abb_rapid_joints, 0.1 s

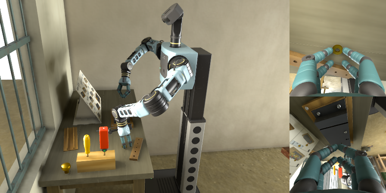R joints 94 82 -123 131 90 -37 -123, 359 -178 160, 16 55 -82, -96 28 0, 0, tips 18 -6 131, 19 7 130, -19 5 130, -19 -8 130. L joints 64 51 -102 103 -106 68 -27, 363 209 19, -17 -2 -99, 13 -99 0, 22, tips 19 19 131, 19 -19 131, -19 -18 131, -19 18 131. Torso joints 806. Base. Camera 440 1355 830, -14 -90 -40, -99 14 2
T_ROB_R: MoveAbsJ [94.3,82.2,-123.2,131.4,90.0,-36.9,-123.5], vmax, fine, tool0;
T_ROB_R: g_MoveTo 0.0;
T_ROB_R: Set_thumb [18.4,-6.3,130.7];
T_ROB_R: Set_index [18.6,6.9,130.4];
T_ROB_R: Set_middle [-18.6,5.0,130.5];
T_ROB_R: Set_ring [-18.6,-8.1,130.5];
T_ROB_L: MoveAbsJ [64.1,50.6,-102.1,102.6,-105.8,67.8,-26.9], vmax, fine, tool0;
T_ROB_L: g_MoveTo 21.8;
T_ROB_L: Set_thumb [18.9,18.8,130.8];
T_ROB_L: Set_index [18.6,-19.2,130.7];
T_ROB_L: Set_middle [-18.6,-18.3,131.0];
T_ROB_L: Set_ring [-18.6,18.5,130.9];
Set_torso [805.6];
Set_base [0.0,0.0,0.0];

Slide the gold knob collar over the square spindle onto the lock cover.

T_ROB_R: Set_thumb [18.3,-4.0,129.9];
T_ROB_R: Set_index [18.6,3.7,129.3];
T_ROB_R: Set_middle [-18.6,0.9,129.4];
T_ROB_R: Set_ring [-18.6,-4.7,129.1];
T_ROB_L: g_MoveTo 17.7;
T_ROB_L: Set_thumb [18.9,17.5,130.8];
T_ROB_L: Set_index [18.6,-17.9,130.7];
T_ROB_L: Set_middle [-18.6,-13.4,131.0];
T_ROB_L: Set_ring [-18.6,14.0,130.9];
Set_base [-0.1,0.1,0.0];
